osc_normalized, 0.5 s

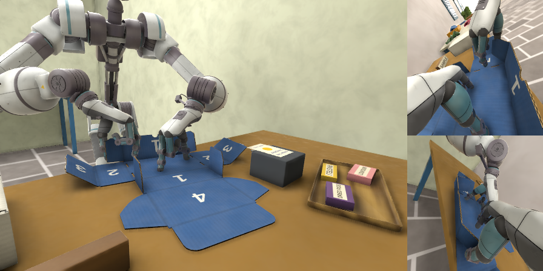R 686 -126 47, 22 3 -97, 53 84 15, 41, tips 22 16 153, 21 99 155, 8 54 93. L 751 19 20, 1 -1 -100, -43 90 -1, 75, tips 21 9 153, 21 -118 156, 9 -55 82. Base. Camera 1387 -275 276, -82 52 -24, 53 85 4

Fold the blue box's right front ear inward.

[0.054, 0.242, 0.018, -0.081, 0.131, 0.532, 0.34, 0.000, 0.000, 0.000, 0.000, 0.000, 0.000, 0.000, 0.000, 0.000, 0.000, 0.000, 0.000, 0.000, 0.000, 0.000, -0.01, 0.000, 0.010, -0.003, 0.000, -0.005, -0.004, 0.000, -0.006, -0.023, 0.000, 0.000, 0.000]
